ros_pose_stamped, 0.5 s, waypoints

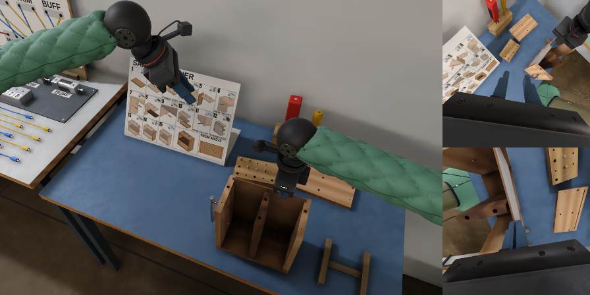R 649 -108 230, 0 -2 -100, 100 2 0, 2. L 697 167 435, 25 -43 -87, -87 -50 0, 30. Base. Camera 180 -124 931, 60 24 -76, 38 -93 0
right_pose: {position: {x: 0.6485, y: -0.1081, z: 0.2301}, orientation: {x: 0.699, y: 0.715, z: -0.005, w: 0.006}}
right_gripper: {position: 0.0022}
left_pose: {position: {x: 0.6970, y: 0.1672, z: 0.4346}, orientation: {x: 0.837, y: -0.482, z: 0.224, w: 0.130}}
left_gripper: {position: 0.0298}
base: {forward: 0.0000, left: 0.0000, turn_left: 0.000}

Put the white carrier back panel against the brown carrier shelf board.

right_pose: {position: {x: 0.6487, y: -0.1075, z: 0.2275}, orientation: {x: 0.698, y: 0.716, z: -0.006, w: 0.005}}
right_gripper: {position: 0.0000}
left_pose: {position: {x: 0.7005, y: 0.1642, z: 0.4258}, orientation: {x: 0.839, y: -0.483, z: 0.218, w: 0.127}}
